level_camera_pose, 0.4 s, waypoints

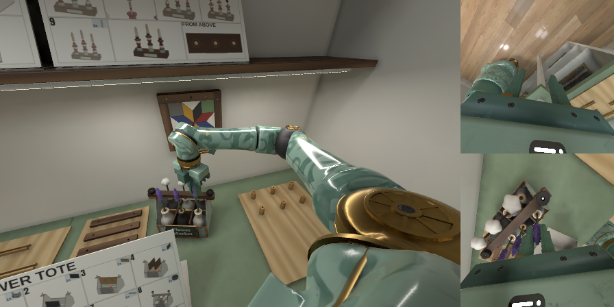R -123 425 396, 0 100 0, 84 0 -54, 14. L -606 449 -270, -1 100 -1, -75 0 66, 48. Base. Head -45 34. Camera 1463, 0 56 83, 100 0 0
R469606349500600500584500446014 L348612182499600499425500566048 B500500500 E500500

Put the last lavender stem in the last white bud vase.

R469612349500600501584500446009 L349612182
